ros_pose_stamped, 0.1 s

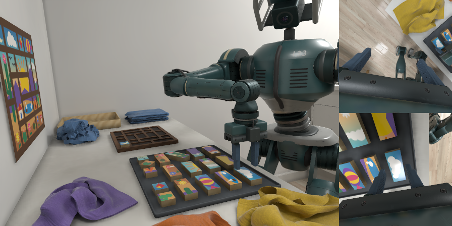R 402 6 52, 0 0 -100, -86 51 0, 47. L 393 283 295, 0 0 -100, 0 -100 0, 110. Base. Camera 1042 314 338, -72 -67 -18, -67 74 -6
right_pose: {position: {x: 0.4019, y: 0.0060, z: 0.0523}, orientation: {x: 0.494, y: -0.869, z: 0.000, w: 0.001}}
right_gripper: {position: 0.0470}
left_pose: {position: {x: 0.3935, y: 0.2826, z: 0.2951}, orientation: {x: -1.000, y: 0.000, z: 0.000, w: 0.000}}
left_gripper: {position: 0.1100}
base: {forward: 0.0000, left: 0.0000, turn_left: 0.000}

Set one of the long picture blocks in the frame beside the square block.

right_pose: {position: {x: 0.4019, y: 0.0098, z: 0.0491}, orientation: {x: 0.501, y: -0.866, z: 0.001, w: 0.003}}
left_pose: {position: {x: 0.3935, y: 0.2824, z: 0.2953}, orientation: {x: -1.000, y: 0.000, z: 0.000, w: 0.000}}
base: {forward: -0.0002, left: 0.0000, turn_left: 0.000}
